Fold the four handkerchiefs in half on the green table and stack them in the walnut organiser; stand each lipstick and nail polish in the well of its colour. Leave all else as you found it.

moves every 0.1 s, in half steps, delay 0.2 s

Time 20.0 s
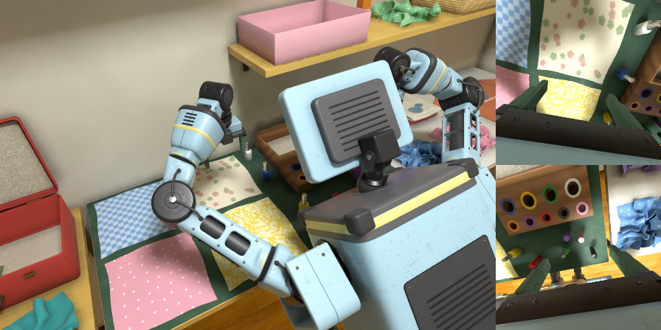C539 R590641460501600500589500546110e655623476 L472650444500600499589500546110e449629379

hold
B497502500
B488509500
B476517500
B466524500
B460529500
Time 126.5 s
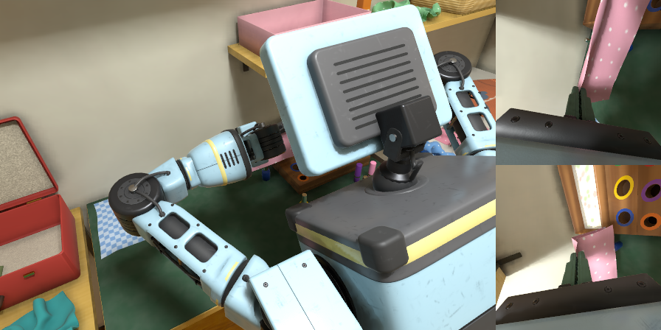C539 R529637465464557573526582449002e622590447 L487637445464558573526581448002e444607362

B505463500
B505464500
B504465500
B504466501
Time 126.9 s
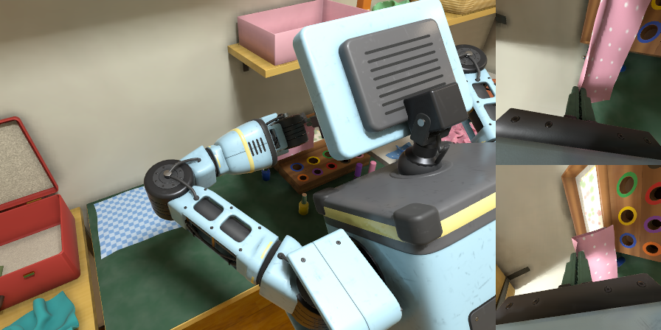C539 R543637474464557573526582449002e635590456 L501637454464558573526581448002e457607371

B504467501
B504469500
B504470500
B504472500
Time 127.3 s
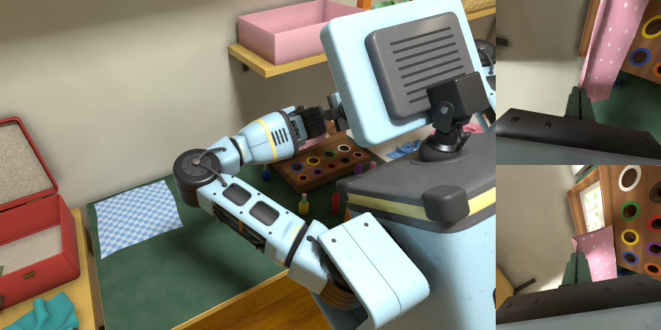C539 R555637482464557573526582449002e647590464 L513637462463558573526581448002e469607378

B504473500
B503475500
B503476500
B503478500
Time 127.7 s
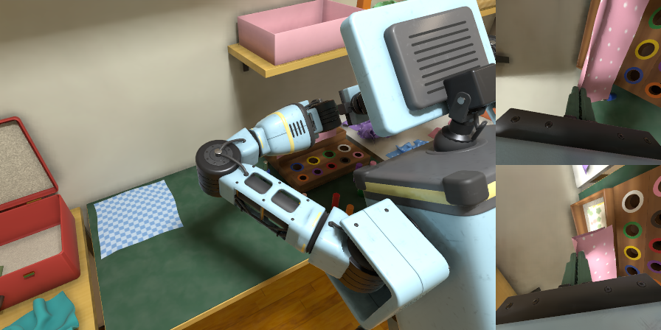C539 R563637488464557573526582449002e655590469 L522637468463558573526581448002e477607384

B502480500
B502482500
B502484500
B502486500
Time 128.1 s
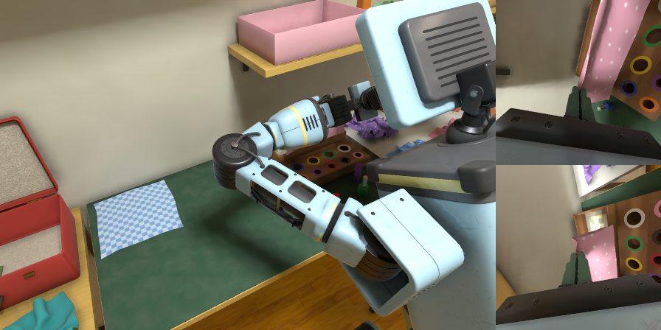C539 R572637494464557573526582449002e664590475 L530637473463558573526581448002e487607390

B502488500
B501490500
B501492500
B501494500
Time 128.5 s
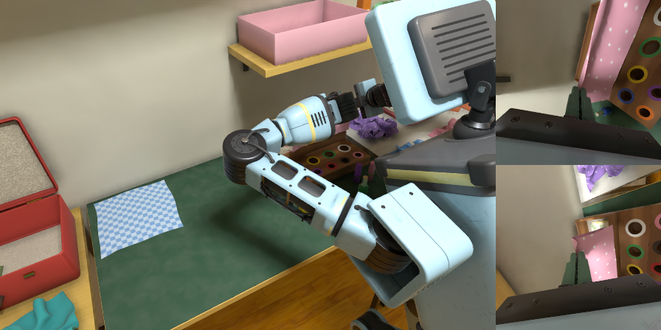C539 R576637497464557573526582449002e669590478 L535637477463558573526581448002e491607393

hold
B500499500
hold
hold
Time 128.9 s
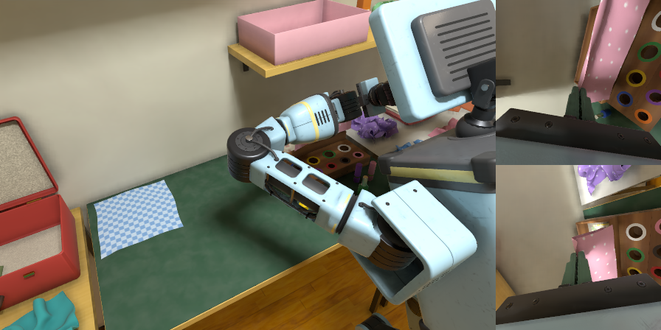C539 R578637498464557573526582449002e670590479 L536637477463558573526581448002e492607394

hold
hold
hold
hold
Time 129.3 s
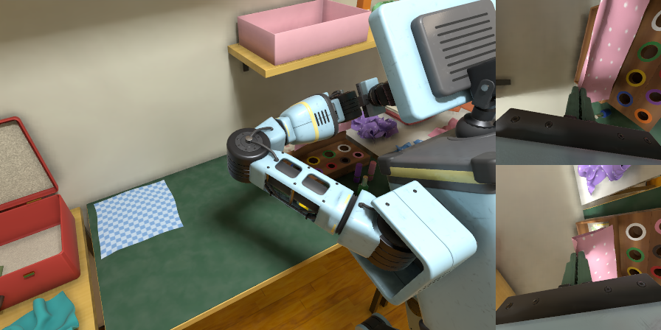C539 R578637498464557573526582449002e670590479 L536637477463558573526581448002e492607394

R496500505 L496500505
R489500510 L489500510
R479500521 L479500521
R471500531 L471500531
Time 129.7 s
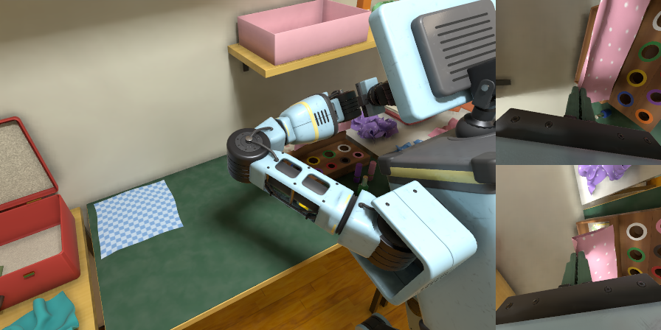C539 R577637498464557573526582449002e670590479 L535637478463558573526581448002e492607394

R462502540 L462502540502502501500
R456504548 L455502545
R457504551 L455504550
R461504552e470508499 L461504552e507502508
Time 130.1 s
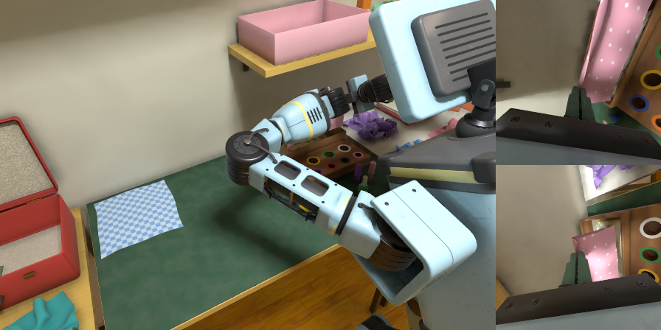C539 R569637507464558573526582449002e664593480 L527637487464558573526582448002e491609393

R467506553 L468506551
R471510553 L472508551
R472518551 L474516552
R475522550 L475524550
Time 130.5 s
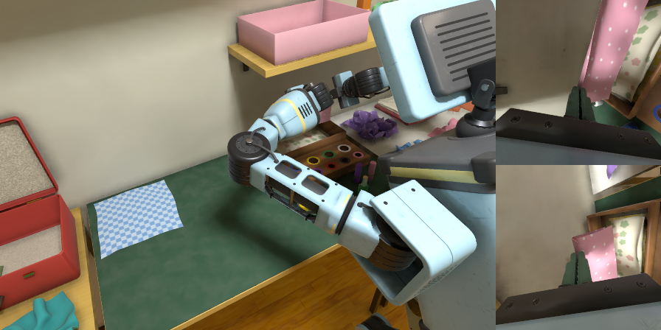C539 R561639519464558573526582449002e657596480 L520639498464558573526582448002e493610396

R477526545 L477528546
R480528544 L479528541
R480532539498500499500 L481530537498500499500
R482534536495500498500 L482534536496500498500
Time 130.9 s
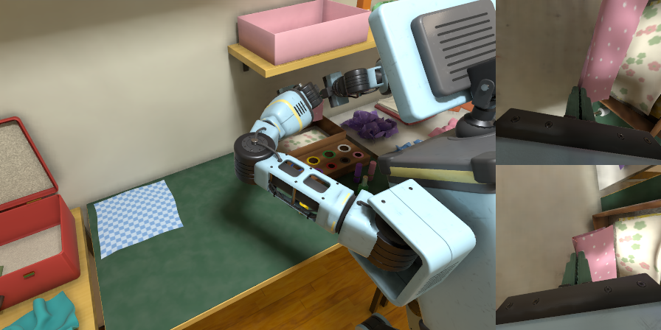C539 R556644529464558573526582449002e652601480 L515645508464558573526582448002e496614401

R486534526493500497500 L487536529493500497500
R492534518491500496500 L492534518489500495500
R498534505487500494500 L498534505487500494500e513502515
R502534496485500493500 L503534497485500493500
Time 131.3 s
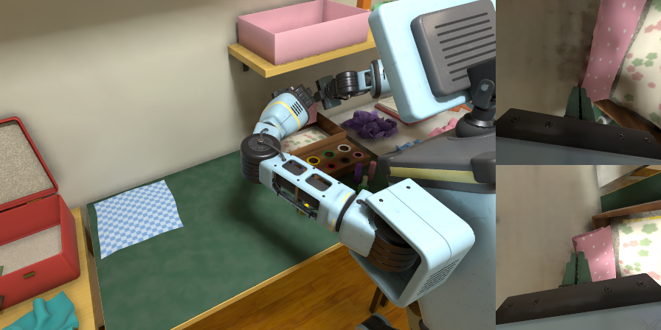C539 R553652535465562570528578444002e647607480 L511652514465563570528578444002e500618405

R504528491485500493500 L506528492486500492500
R507524485485500493500 L507524485486500492500
R509518480487500494500 L509518480487500494500
R513516477490500493500 L512516475489500495500
